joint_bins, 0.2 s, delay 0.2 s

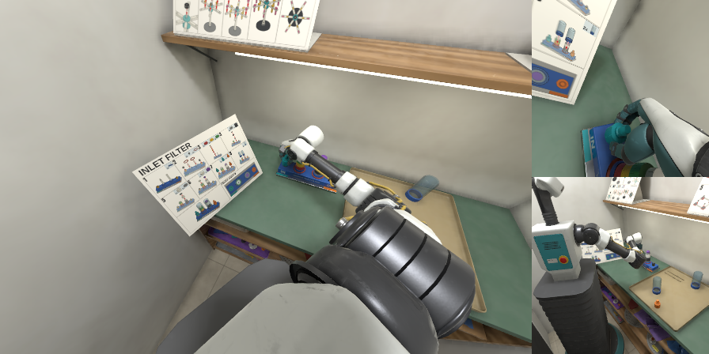R joints 1 50 98 38 -60 20, 460 -495 74, 0 1 -100, 98 -20 -1, 27, tips 15 26 124, 25 68 126, 6 68 125, -10 42 57, -22 42 51. Torso joints 392. Base. Head -38 50. Camera 58 -54 669, 49 -39 -77, -62 -79 1

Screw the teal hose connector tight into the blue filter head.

151 98 111 74 88 177 33 127 128 129 128 128 128 129 129 128 128 128 128 128 128 128 128 128 128 128 128 128
